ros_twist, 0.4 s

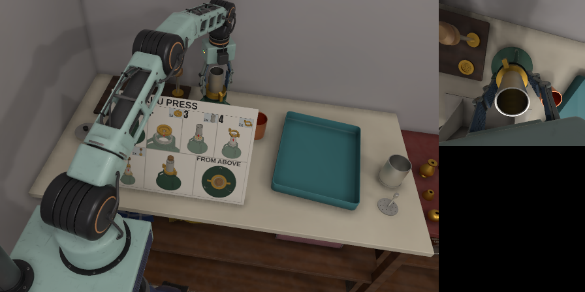R 690 -174 137, 0 0 -100, 48 -88 0, 75. Base. Camera -319 -268 964, 67 4 -75, 13 -99 6

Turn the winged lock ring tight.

twist: {linear: {x: 0.001, y: 0.000, z: 0.000}, angular: {x: -0.01, y: 0.00, z: -1.00}}
gripper: {position: 0.114}
cmd_vel: {linear: {x: 0.000, y: 0.000}, angular: {z: 0.000}}
